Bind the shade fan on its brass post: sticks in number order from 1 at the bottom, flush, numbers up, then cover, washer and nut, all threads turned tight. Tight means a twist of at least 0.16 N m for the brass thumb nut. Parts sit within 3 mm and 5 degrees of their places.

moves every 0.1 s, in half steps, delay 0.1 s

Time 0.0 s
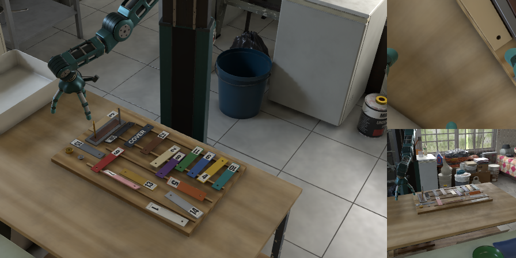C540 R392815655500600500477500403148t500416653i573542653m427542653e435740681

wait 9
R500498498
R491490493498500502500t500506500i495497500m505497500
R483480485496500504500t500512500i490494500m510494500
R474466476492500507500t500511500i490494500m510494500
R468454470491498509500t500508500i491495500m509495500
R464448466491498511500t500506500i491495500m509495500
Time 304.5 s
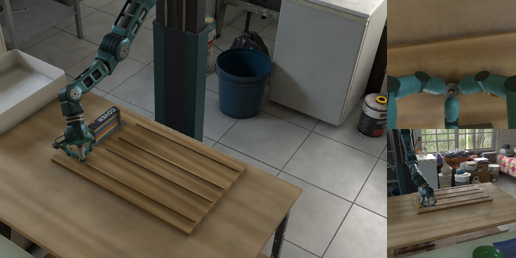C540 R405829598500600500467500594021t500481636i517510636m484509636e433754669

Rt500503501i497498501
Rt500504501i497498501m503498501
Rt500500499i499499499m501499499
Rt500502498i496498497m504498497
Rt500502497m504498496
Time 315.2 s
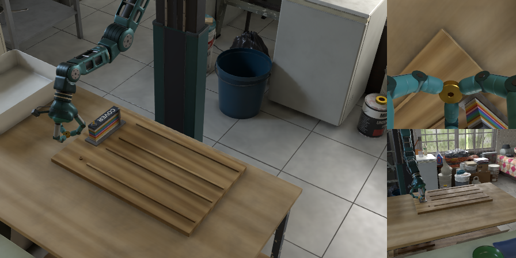C540 R393810607500600500531500595023t500479636i517510636m483510636e436749678

R500476500
R503454503500494500500
R513452514500464500500
R525472529501430497500
R532488538501410497500
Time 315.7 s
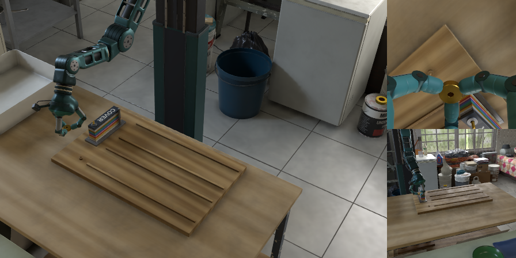C540 R396803609500600500508500600023t500479636i517510636m483510636e435751680

R535496541499402498500t500503498i496498498m504498498
R538500542499398498500
R538500542499400498500
R542504547501408497500
R547506551501424497500
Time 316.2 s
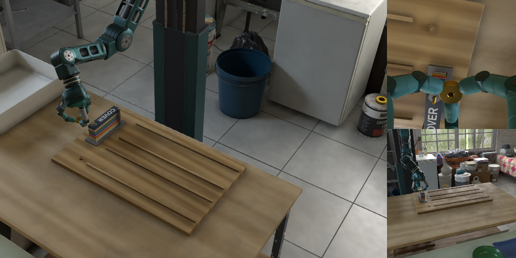C540 R405802620500600500430500571023t500480635i517510636m483510636e434752684

R545508550502454499500
R535510541502480499500
R521508524
hold
hold
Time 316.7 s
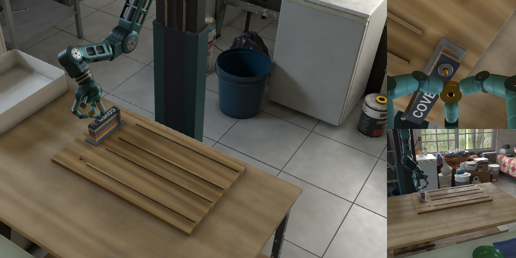C540 R413804628500600500416500555023t500480635i517510636m483510636e439757689

hold
hold
hold
R504500492
R507504485
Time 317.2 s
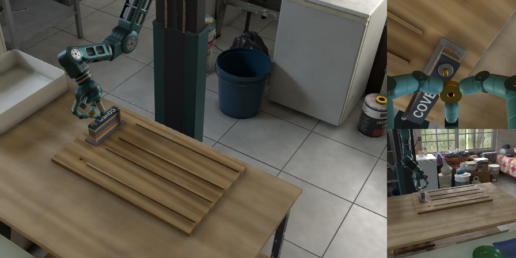C540 R413804628500600500416500555023t500480635i517510636m483510636e439757688

R509504482
R508504487
R504502492
R501504497
R500510500
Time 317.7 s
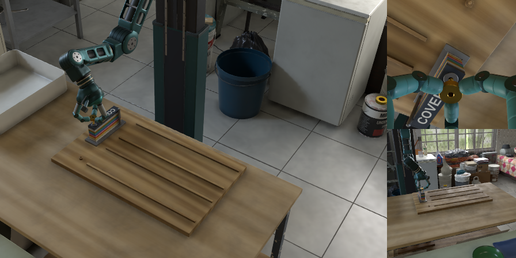C540 R414805625500600500416500555023t500480635i517510636m483510636e439756686

R501514502
R501512502
hold
hold
hold
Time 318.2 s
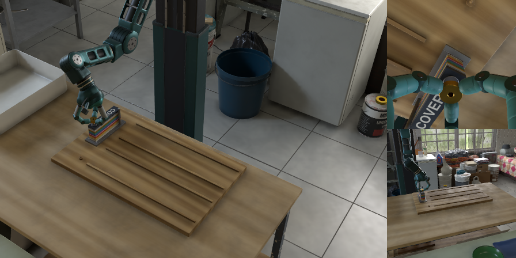C540 R414808625500600500416500555023t500480635i517510636m483510636e439757687

R498500501t500504498i494497497m506498498
R500504500498508501500
R500504500498548501500m506498497
R501502502500594500500t500505498m506498497
R501500502500620500500m506498497
R502500499500624500500
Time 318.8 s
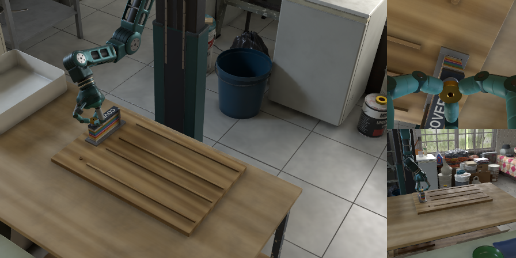C540 R414808625500600500457500590022t500480635i516509636m483510636e445762693

R504500499500624500500
R502500499499616503500t500503498i495498497m505498497
R501500497499576503500t500501499i498499499m502499499
R502500499499524503500t500499500i501500500m499500500
R500502500500456500500t500499500i501501500
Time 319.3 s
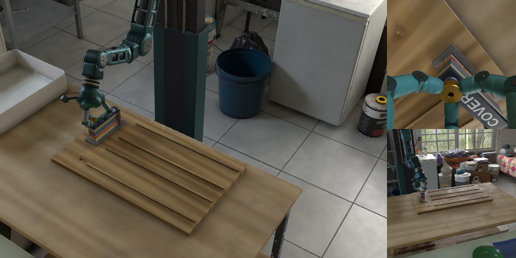C540 R415808625500600500532500595023t500479636i517510636m483510636e452766698

R498504501502406499500t500498500i501501500m498501500
R498504501502380499500t500498500i502501500m498501500
R498502501499374498500t500498500m498501500
R499500498499374498500
R499498498499374498500i501501500m499501500
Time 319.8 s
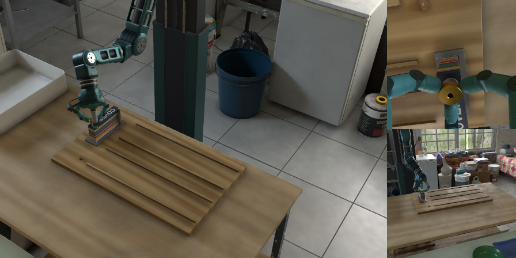C540 R414809625500600500449500586029t500476636i519511636m481511636e443760691

R497498499499374498500
R497498499501382497500t500503501i498499500m502499500
R499498498501424497500t500502500i498499499m502499499
R502498499502468499500t500503499i496497498m504498498
Rt500503500i498499500m502499500
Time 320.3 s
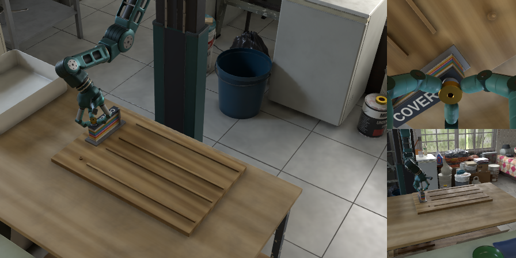C540 R414809624501600500401501514026t500478636i518510636m482511636e435751680

R501498502500510500500t500501499i498499499m502499499
R498500501500552500500t500502498i496498497m504498498
R499502503500594500500t500502498
R501500502498620501500t500504499i495497498m504498498
R503500501498624501500t500504499m504497498
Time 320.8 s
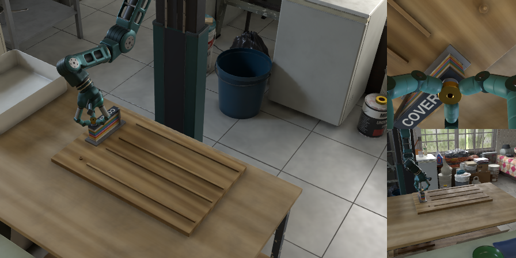C540 R414809625500600500416500554023t500479635i516509635m484510635e440758688

R503500501500626500500t500505498i495497498m505497497
R502500499501624502500i495497497
R502502499501624502500
R502500499499616503500t500503498i496498498m504498498
R501500497498576501500t500501499i499499499m501499499
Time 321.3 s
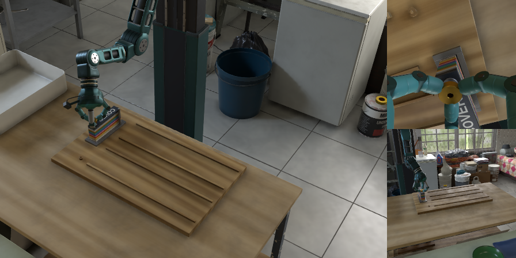C540 R414809625500600500510500600022t500480636i516509635m484509635e451765697

R501500497498524501500t500499500i501500500m499500500
R500500500500458500500t500499500i501501500m499501500
R498502501502406499500t500498500i501501500m498501500
R498502501502380499500t500498500i502501500
R500500500499374498500
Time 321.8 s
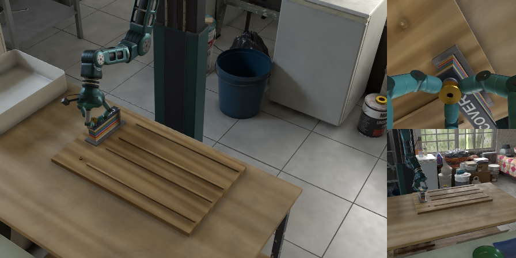C540 R414809625500600500490500600027t500477636i518510636m482510635e448764695

R499498498499374498500t500499500
R499498498499374498500i501501500m499501500
R497500499499374498500
R497500499499384498500t500503501i498499501m502499501
R500498500501424497500t500502500i499499500m501500500
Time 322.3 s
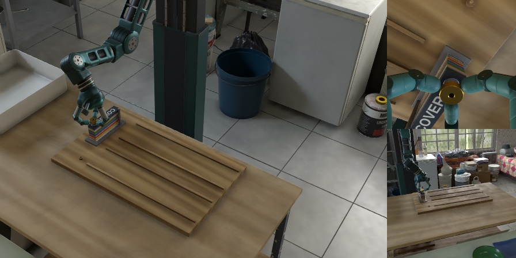C540 R414809625500600499407500536030t500476636i520511636m480511636e437753683

R502498499502468499500t500504498i496498498m504498498
Rt500501500i499500500m500500501
Rt500502500i497499499m502499500
Rt500503499i495497498m504498498
Rt500501499i497498498m502499498
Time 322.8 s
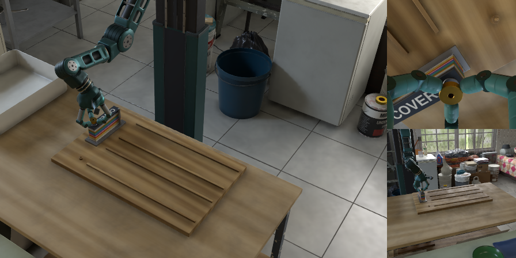C540 R414809625500600500401500513025t500479636i518510636m483510636e435751680

R498500501500508500500t500502499i496498498m502499499
R499500503500550500500t500502498m503498498
R501500502500596500500i496498498
R503500501500620500500t500504498i496498498m504498498
R503500501498624501500i495497497
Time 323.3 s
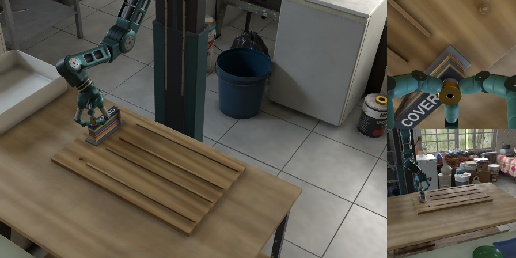C540 R414809625500600500416500554023t500479636i516510636m483510635e440757688

R503500501499624503500t500505498m505497498
R503500501501626502500i494497497
R502500499501626502500
R502500499499618503500t500504498i496497498m504498498
R501500497497576503500t500501499i499499499m501499499
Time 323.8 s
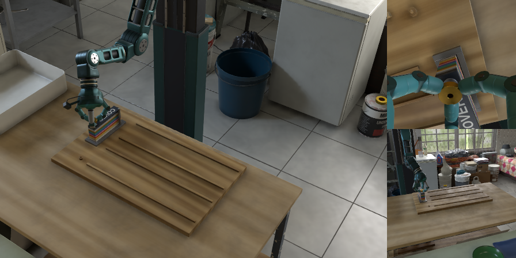C540 R414809625501600500519500598022t500480636i516509636m484509636e451765697

R499500498499524503500t500499500i501500500m499500500
R500500500501458502500t500498500i501501500m499501500
R498500501502406499500t500498500i502501500m498501500
R498502501502380499500t500498500
R498500501499374498500
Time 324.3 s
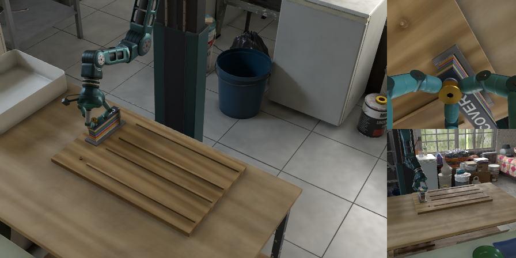C540 R414809625500600500490500600027t500477636i518511636m482510636e448764695

R497500499499374498500i502501500m498501500
R497498499499374498500
R497498499499374498500
R497498499499384498500t500503500i498499500m502499500
R499498498502424499500t500502500i499499500m501499500
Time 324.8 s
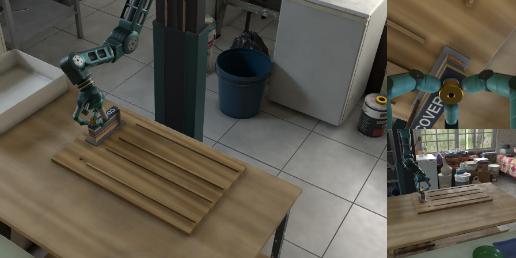C540 R414809625500600499407500536030t500476636i520512636m480512636e436753683

R502500499502468499500t500503499i496498498m504498498
Rt500505498i494497497m506497497
R501500502500510500500t500505498i494497497m505497497
R499500503500550500500m504498498
R499500503501594502500
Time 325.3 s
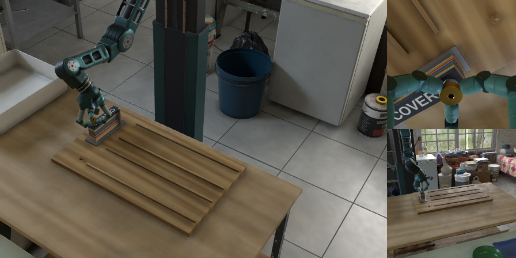C540 R414809624500600500402500519023t500480636i517510635m483510635e436752682

R501500502500620500500m505497498
R503500501498626501500t500504498i495497497
R503500501498626501500
R503500501501624502500
R503500501501624502500
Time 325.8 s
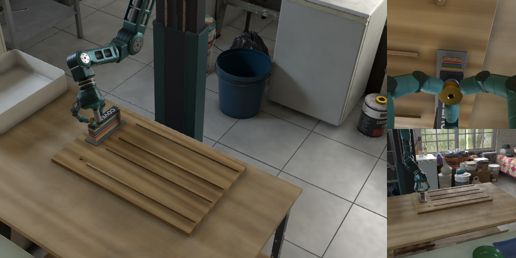C540 R414809625501600500467500594022t500480636i517510635m484510635e447763695

R502500499499618503500t500503498i496498498m504498498
R502500499497578503500t500501499i499499499m501499499
R502500499499524503500t500499500i501500500m499500500
R500500500501456502500t500499500i501501500
R498502501502406499500t500498500i502501500m498501500
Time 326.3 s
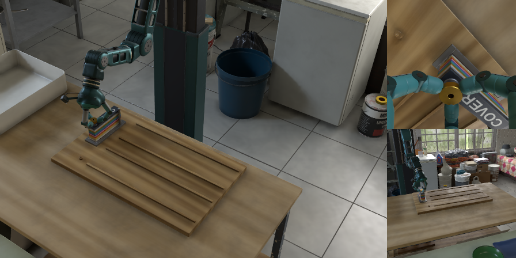C540 R415809625500600499528500596025t500479636i518510635m483510635e451765698

R498502501500380500500
R500500500500374500500
R497498499499374498500t500499500m499501500
R497498499499376498500
R497498499499374498500
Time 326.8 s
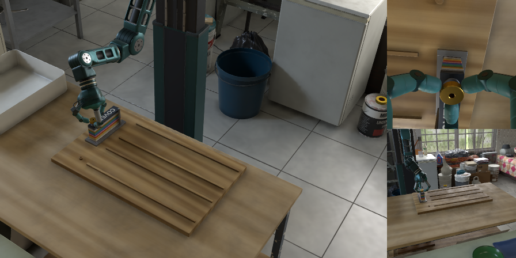C540 R414809625500600500431500572029t500477636i520511635m481511636e441758689

R497498499501382497500t500503501i499499501m501499501
R499498498501422497500t500501500i500500501m501500500
Rt500503499i497498499m503498499
R501500502t500505497i494497496m506497496
R498498501501500502500i495497497m505497497
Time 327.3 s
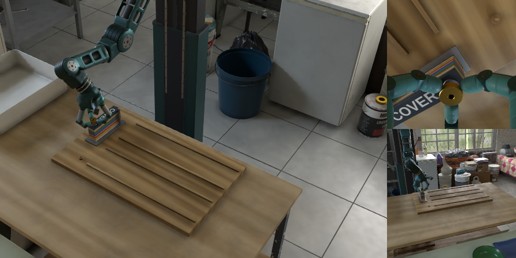C540 R414809625501600500401501513025t500479636i518510636m482510636e435751680

Rt500503499i497498499m504498499
Rm503498499
hold
Rm504498498
R500500500500526500500
R500500500500574500500
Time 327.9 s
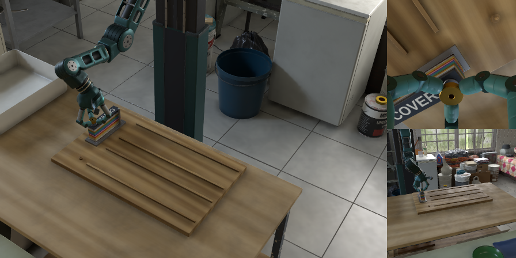C540 R414809625500600500401500514023t500480636i517510635m483510636e436751681

R501500502500610500500
R503500501498624501500
R503500501498624501500t500504498i497498498m505497497
R503500501500626500500i496498497
R503500501500626500500i495497497m506497496
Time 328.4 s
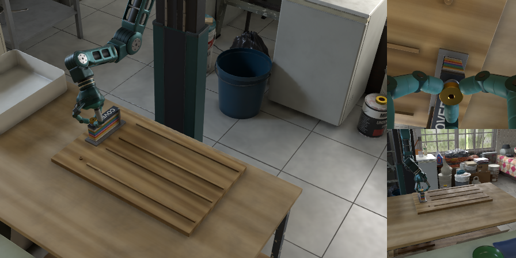C540 R414809625500600500456500590023t500480636i517510635m483510636e446763694

R504500501501624502500
R504500499499598503500t500502499i498499499m503498499
R502500499499552503500t500499500i500500501m500500501
R501500502501490502500i501501500m499500500
R499502503503430501500t500498500i502501500m499501500
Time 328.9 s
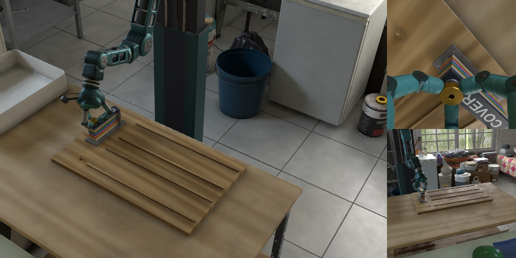C540 R415809625500600499531501595024t500479636i517510636m482510637e452765698

R499502503502390499500t500498499m498501499
R499500498499376498500t500498500i501501500
R497498499499374498500t500499500
R497500499499374498500
R497500499499374498500
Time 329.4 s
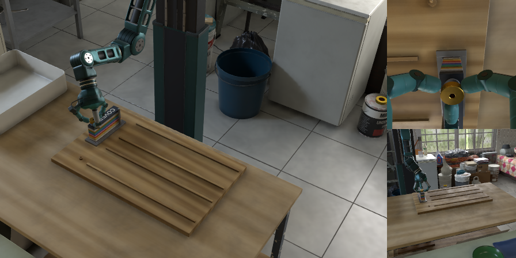C540 R414809625500600500431500572029t500477636i519511636m481511636e442759690

R497500499499376498500i501500500
R499498498499402498500t500502501i499500501m501500501
R500498500502448499500t500503499i498499499m502499499
Rt500502500i499499500m501499500
R500498500
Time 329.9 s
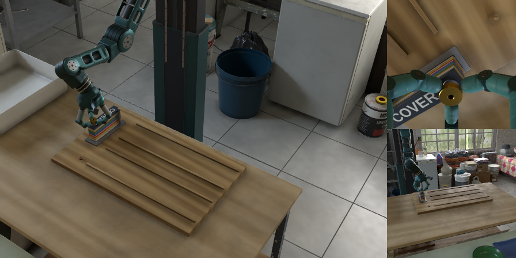C540 R414809625500600500401500513027t500478636i519511636m481511636e435751680

R500498500500528500500t500502499i497498499m503498499
R500500500500574500500i498499499m502499499
R501502502500610500500i498499499m503498499
R501502502498624501500t500502499i498499499m503498499
R503500501498626501500t500502499i497498498m504498498
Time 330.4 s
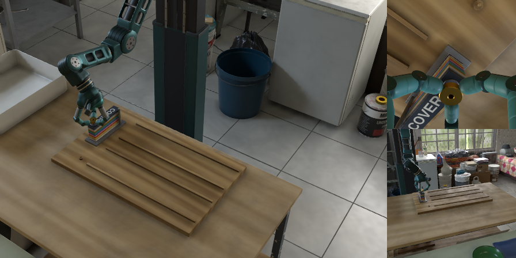C540 R414809625500600500422500563024t500480636i517510635m482510636e441759689

R504500501499626503500t500503499i496498498
R504502501501624502500i495497497m504498497
R502502499501624502500t500504498m505497497
R502500499499600503500t500502499i498499499m502499499
R502500499497554503500t500499500i500500501m500500501
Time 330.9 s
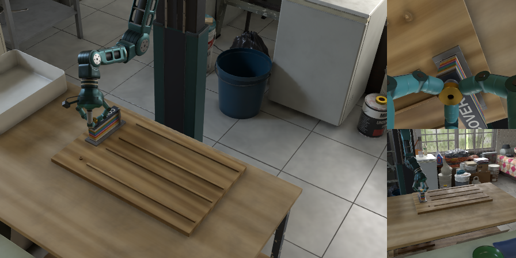C540 R414809625501600500519499598023t500480635i517510635m483510635e452765697

R500500500499490503500i501501500m499500500
R498502501502428499500t500498500i502501500m498501500
R498502501502390499500t500498500i502501500
R498500501500376500500
R497498499497374499500
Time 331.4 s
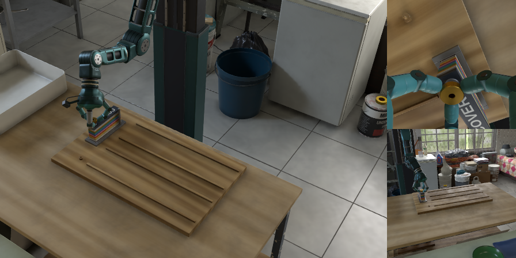C540 R415809625500600500479500598028t500477636i519511636m481511636e447763695

R497498499499374498500
R497498499499374498500
R497500499500376500500i501500500m499501500
R499498498501402497500t500502500i499500500m501500500
R499498498501448497500t500503499i498499499m503499499
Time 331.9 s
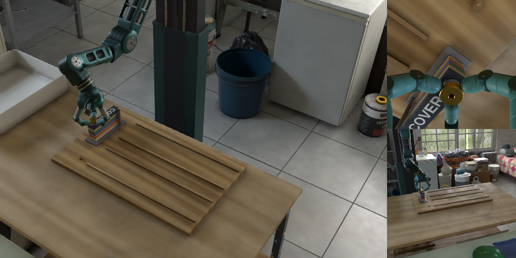C540 R414809625500600499404500526029t500477636i520511636m480511636e436752682

Rt500502501i499499501m501499501
R501500502501498502500t500500501i499500500m501500500
Rt500502499i498499498m503498498
Ri498499498m502499498
Ri498499499m502499499
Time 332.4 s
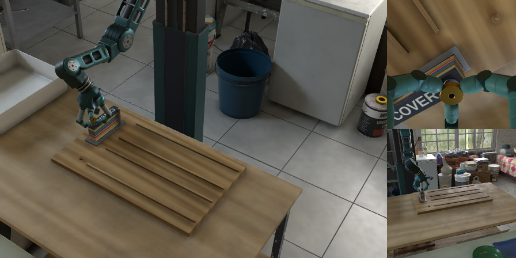C540 R414809625500600500401500513025t500479636i518510635m482510635e436751680

R497500499500528500500t500502499i497498499m503498499
R498500501500574500500t500503499i496498499
R501500502500610500500m504498498
R503500501500624500500
R503502501498626501500t500503498i497498498m505497497
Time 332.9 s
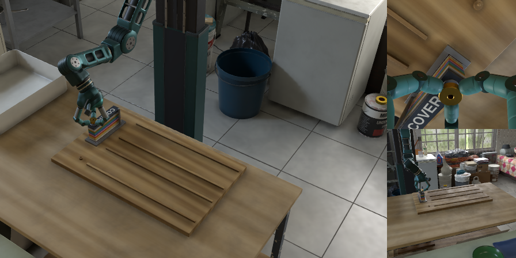C540 R414809625500600500422500563023t500480636i517510635m483510635e441759689

R504502501499624503500t500504498i496498498
R504500501499626503500m506496497
R504500501501626502500
R502500499498598501500t500502499i498499499m503498499
R502500499499552503500t500500499i499500500m499500500
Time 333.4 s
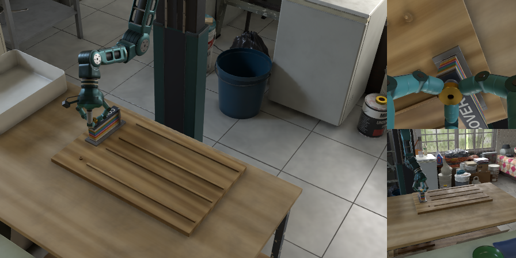C540 R414809625501600500520500598022t500480636i516509635m483510636e452765697

R500502500501490502500t500499500i501500500
R500502500501430502500t500498500i502501500m499501499
R498502501500390500500t500498500i502501500m498501500
R498500501500376500500m498501500
R497498499499374498500m499500500
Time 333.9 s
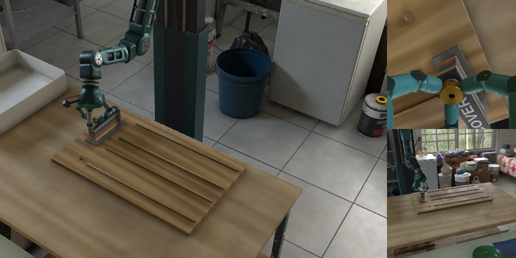C540 R414809625499600500469500595028t500477636i519511635m481511636e447763695

R497498499499374498500
R497500499499374498500
R497500499502374499500i501500500
R499498498501402497500t500504501i498499501m503498501
R499498498501448497500t500502500i498499500m502499500
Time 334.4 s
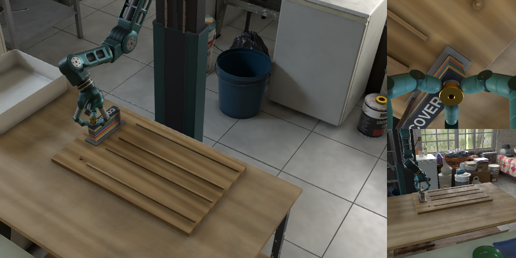C540 R414809625500600500403500526028t500477636i519511635m481511636e436752682

Rt500502500i499500501m501500501
Rm501499500
R500500500501528502500t500503499i497498499m504498498
R500500500501574502500t500505497i494497496m507496496
R500502500500610500500
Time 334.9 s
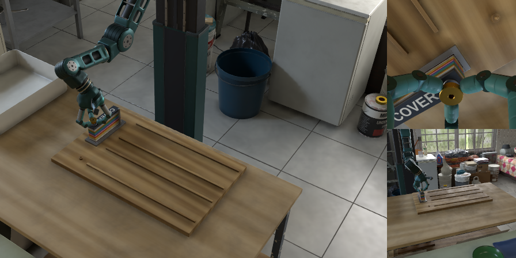C540 R414809625500600500403500526024t500480636i517510636m482510636e437754684

R501500502498622501500
R501500502498626501500
R503500501498626501500
R504500501501624502500
R504500501501624502500
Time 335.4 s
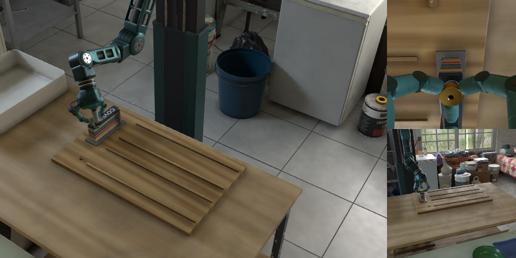C540 R414809625501600500478500597022t500480636i516509635m483510636e448764696

R504500499499598503500t500502499i498499499m503498498
R502500499499552503500t500500501i499500500m501500500
R500500500501490502500t500499500i501500500m499500500
R499500503502430499500t500498500i501501500m499501500
R499502503502390499500t500498499i502501499m498501499
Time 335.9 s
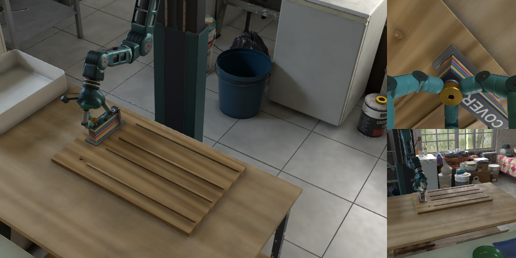C540 R415809625500600500521500598025t500479636i517510636m482510636e451765697

R498500501500376500500
R497500499499374498500m499501500
R499498496499374498500
R499498496499374498500
R497500499499376498500i501501501
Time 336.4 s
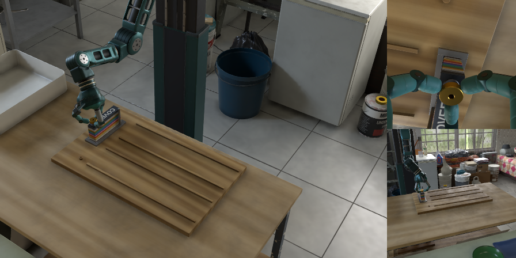C540 R414809625499600500423500564028t500477635i519511635m480511636e439757687

R498498501501402497500t500504501i498499502m503498501
R500498500501448497500
Rt500501500i499500500m501500500
R500500500500498500500t500501498i498499498m503498497
Rt500503497i496498496m505497495
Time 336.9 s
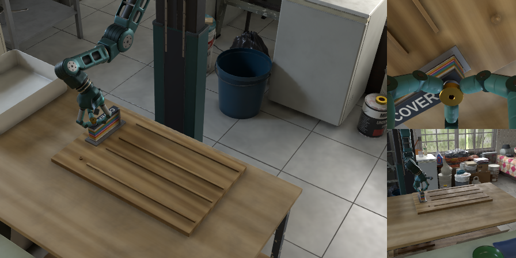C540 R414809625501600500401501513025t500479637i518510636m481511637e435751680

hold
Rt500503499i497498499m504498498
hold
hold
R500498500
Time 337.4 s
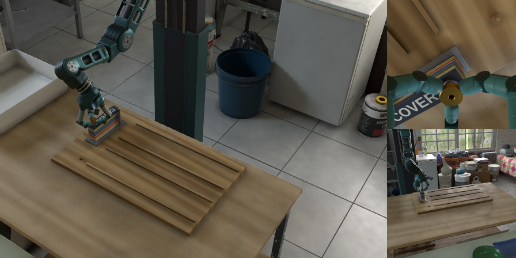C540 R414809625501600500401501513023t500480636i517510635m482510635e435751680

hold
hold
R498498501501550502500
R500498500501598502500
R501498502500622500500
R501500502498624501500t500504498i497498498m505497497
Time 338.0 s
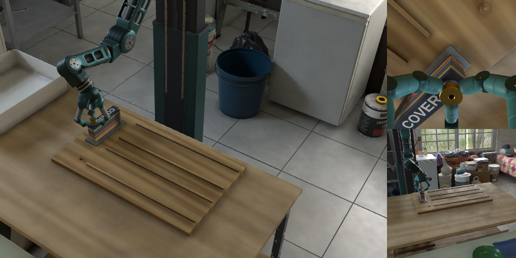C540 R414809625500600500416500554023t500480636i517510635m482510636e440758688

R501500502498626501500i496497497m506497497
R504500501500626500500i495497497
R504500501500624500500
R504500499501618502500t500503498i496498498m504498498
R502500499499576503500t500501499i499499499m501499499
